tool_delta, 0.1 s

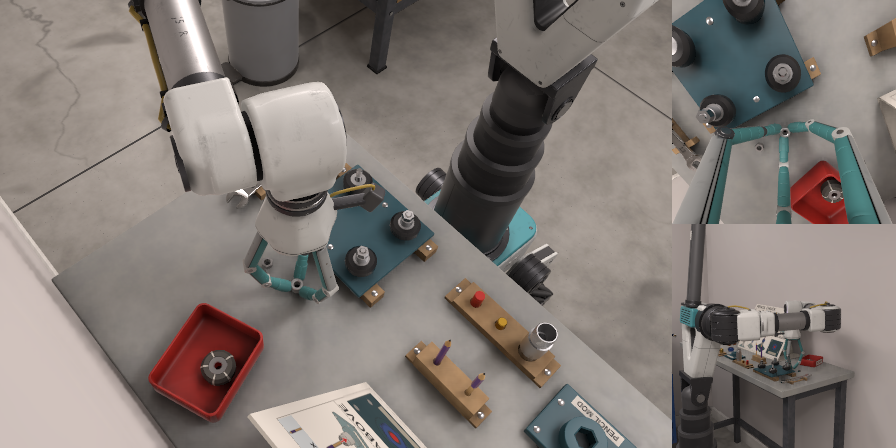R -12 691 329, 0 100 0, -27 0 -96, 11, tips 0 -11 199, 12 7 199, -10 5 199. Camera 705, 5 86 52, 100 -6 0

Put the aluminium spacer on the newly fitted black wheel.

R501497471495500500489t500507498i490495496m511495495
